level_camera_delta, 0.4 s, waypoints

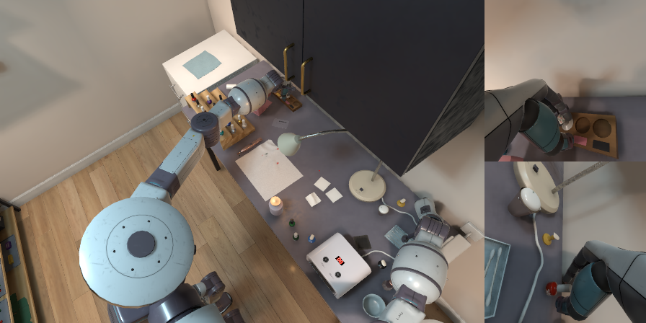R 581 1293 439, 55 83 0, -1 1 100, 17, tips 21 32 153, 23 84 155, 9 55 93. L 41 1295 1183, 0 100 0, -32 0 -95, 24, tips 21 -36 153, 34 -80 154, 9 -80 155. Base. Camera 1339, -13 85 51, 99 16 0

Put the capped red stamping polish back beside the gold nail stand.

R490480500500500500499t500500500i500500500m500500500 L500506500504500499499t500500500i499503499m502500500 B500500500
